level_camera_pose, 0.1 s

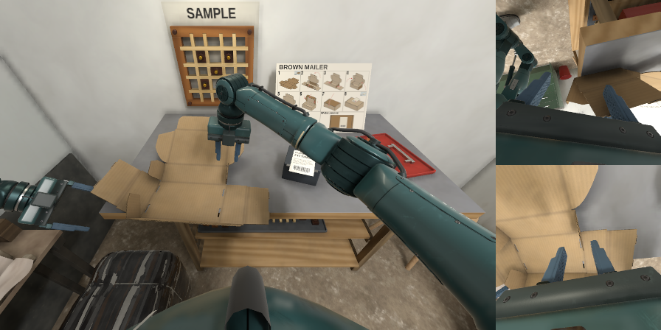R -62 374 454, -13 99 5, 99 13 2, 42. L -431 449 313, 73 65 20, 13 -42 90, 90. Base. Head 0 42. Camera 1351, 0 67 74, 100 0 0
R484594363487599505599513502042 L392612328573565520513458590090 B500500500 E500500

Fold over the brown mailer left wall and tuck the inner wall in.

R484596365487599505599513502039 L392611329578559520498472596090
